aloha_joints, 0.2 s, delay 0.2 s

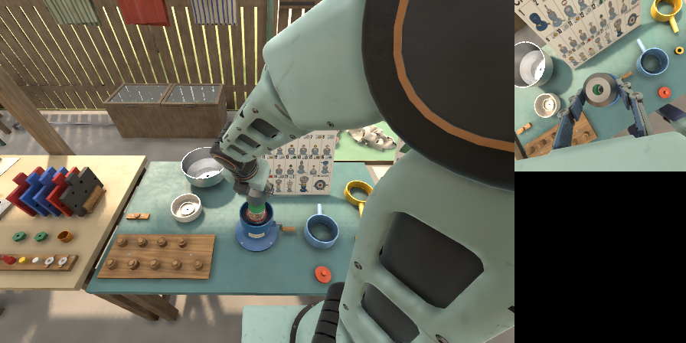R joints -60 4 -27 135 -34 31 81, 399 139 265, 38 -14 -91, -33 -94 0, 68. Torso joints 422. Base. Camera 0 135 766, 69 0 -73, 0 -100 0
[-1.045, 0.078, -0.465, 2.350, -0.600, 0.543, 1.409, 0.49, 0.422, 0.000, 0.000, 0.000]

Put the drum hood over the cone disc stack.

[-1.045, 0.194, -0.478, 2.388, -0.662, 0.401, 1.510, 0.43, 0.422, 0.000, 0.000, 0.000]
